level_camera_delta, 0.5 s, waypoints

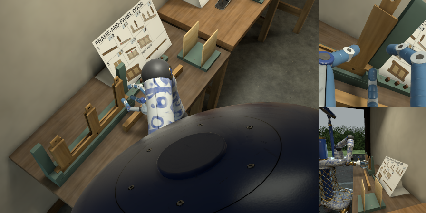R -126 1087 812, -83 12 55, 56 3 83, 55, tips 0 -34 147, 31 18 146, -31 18 147. Base. Camera 1242, 0 82 57, 100 0 0

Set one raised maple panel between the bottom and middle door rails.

R538490513467508472489t500504500i495497500m505497500 B500500500
